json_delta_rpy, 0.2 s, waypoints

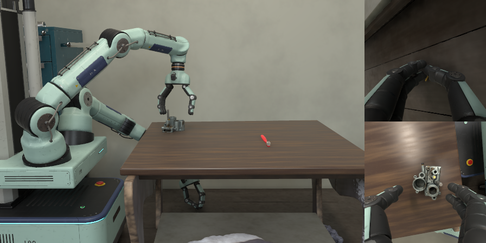R 521 200 584, -4 -17 -98, -97 25 0, 107, tips 0 -66 176, 15 64 178, -15 64 178. L 604 474 24, 36 -43 -83, -89 13 -44, 0, tips 0 7 176, 15 -6 178, -15 -6 178. Camera 648 -1616 863, -6 98 -18, 100 5 -2

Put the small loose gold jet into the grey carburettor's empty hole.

{"right": {"position": {"x": 0.1, "y": 0.0, "z": 0.0}, "thumb": {"thumb_x": 0.0, "thumb_y": 0.1, "thumb_z": 0.3}, "index": {"index_x": 0.0, "index_y": 0.3, "index_z": 0.0}, "middle": {"middle_x": 0.0, "middle_y": 0.4, "middle_z": 0.0}}, "left": {"position": {"x": -8.1, "y": 11.3, "z": -0.4}, "rotation": {"roll": 1.4, "pitch": 1.1, "yaw": 0.0}, "thumb": {"thumb_x": 0.0, "thumb_y": -1.7, "thumb_z": -0.8}, "index": {"index_x": 0.0, "index_y": 3.0, "index_z": -1.0}, "middle": {"middle_x": 0.0, "middle_y": 2.0, "middle_z": -1.0}}}
